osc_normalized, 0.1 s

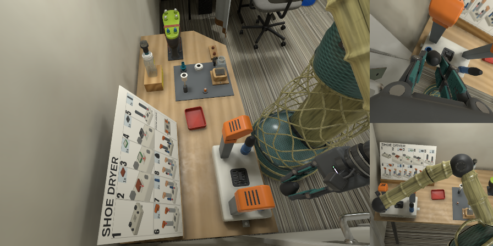R 607 315 243, 45 -5 -89, -13 -99 0, 32. Base. Camera 878 317 754, -13 -49 -86, -93 36 -7

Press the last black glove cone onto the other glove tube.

[0.048, 0.010, -0.101, 0.000, 0.000, 0.000, 0.63, 0.000, 0.000, 0.000]
